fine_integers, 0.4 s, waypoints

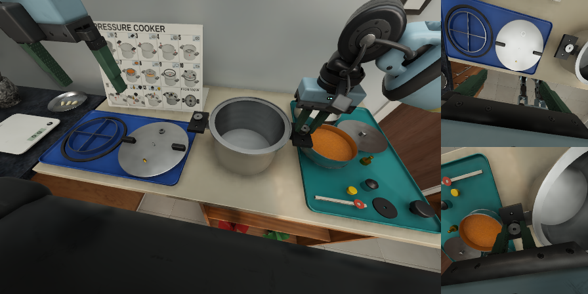R 490 -159 139, 1 0 -100, 0 100 0, 24. L 398 304 271, 0 0 -100, 0 -100 0, 110. Base. Camera 179 13 421, 59 11 -80, 18 -98 0
48979,-15948,13861,76,31330,47,2378,39846,30386,27063,31416,0,5,11000,0,0,0

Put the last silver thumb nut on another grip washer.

48977,-16028,13429,8436,30166,23,32,39834,30383,27033,31416,-2,4,11000,-10,22,1
